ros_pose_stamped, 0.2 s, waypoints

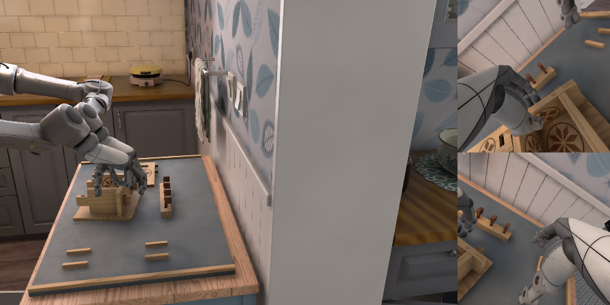R 641 -208 975, -1 10 -99, 99 11 0, 95, tips 10 -5 133, 26 106 135, 7 106 135, -11 44 71. L 615 -43 918, 2 0 -100, -100 3 -2, 26, tips 15 -30 134, 25 -72 135, 7 -71 135, -11 -44 71. Base. Camera 893 -1191 1467, 4 93 -37, 100 -4 0
right_pose: {position: {x: 0.6408, y: -0.2083, z: 0.9745}, orientation: {x: -0.667, y: -0.744, z: -0.035, w: 0.037}}
right_gripper: {position: 0.0947}
right_thumb: {thumb_x: 0.0096, thumb_y: -0.0045, thumb_z: 0.1335}
right_index: {index_x: 0.0256, index_y: 0.1064, index_z: 0.1354}
right_middle: {middle_x: 0.0073, middle_y: 0.1063, middle_z: 0.1353}
right_ring: {ring_x: -0.0108, ring_y: 0.0436, ring_z: 0.0712}
left_pose: {position: {x: 0.6151, y: -0.0430, z: 0.9177}, orientation: {x: -0.696, y: 0.718, z: -0.006, w: 0.008}}
left_gripper: {position: 0.0256}
left_thumb: {thumb_x: 0.0151, thumb_y: -0.0297, thumb_z: 0.1340}
left_index: {index_x: 0.0253, index_y: -0.0716, index_z: 0.1354}
left_middle: {middle_x: 0.0070, middle_y: -0.0714, middle_z: 0.1351}
left_ring: {ring_x: -0.0108, ring_y: -0.0437, ring_z: 0.0712}
base: {forward: 0.0000, left: 0.0000, turn_left: 0.000}

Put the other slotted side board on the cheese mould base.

right_pose: {position: {x: 0.6428, y: -0.1583, z: 0.9745}, orientation: {x: -0.667, y: -0.744, z: -0.036, w: 0.037}}
right_gripper: {position: 0.0957}
right_thumb: {thumb_x: 0.0095, thumb_y: -0.0045, thumb_z: 0.1335}
right_index: {index_x: 0.0256, index_y: 0.1057, index_z: 0.1354}
right_middle: {middle_x: 0.0073, middle_y: 0.1058, middle_z: 0.1353}
right_ring: {ring_x: -0.0108, ring_y: 0.0436, ring_z: 0.0706}
left_pose: {position: {x: 0.6163, y: -0.0130, z: 0.9777}, orientation: {x: -0.672, y: 0.735, z: -0.069, w: 0.059}}
left_gripper: {position: 0.0331}
left_thumb: {thumb_x: 0.0143, thumb_y: -0.0264, thumb_z: 0.1340}
left_index: {index_x: 0.0253, index_y: -0.0756, index_z: 0.1354}
left_middle: {middle_x: 0.0070, middle_y: -0.0747, middle_z: 0.1351}
left_ring: {ring_x: -0.0108, ring_y: -0.0441, ring_z: 0.0706}
base: {forward: 0.0006, left: 0.0002, turn_left: -0.001}
